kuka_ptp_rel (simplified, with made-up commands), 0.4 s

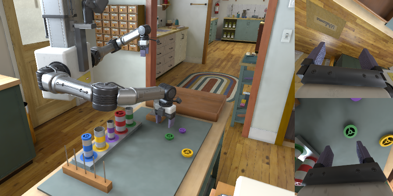R joints 90 27 -100 81 -87 81 -11, 602 -135 929, -1 0 -100, 91 -43 -1, 65. L joints -7 89 34 113 100 -115 24, 345 517 1135, 0 0 -100, 0 -100 0, 94. Torso joints 458. Base. Camera 729 -1152 1513, -19 90 -40, 98 21 0

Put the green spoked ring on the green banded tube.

R: PTP_REL {A1 -3.91, A2 -3.40, A3 -0.38, A4 -8.15, A5 -1.79, A6 -2.59, A7 -1.99}
L: PTP_REL {A1 -0.22, A2 -0.05, A3 0.10, A4 0.04, A5 -0.09, A6 0.11, A7 -0.01}
SET_torso({t1 0.9})
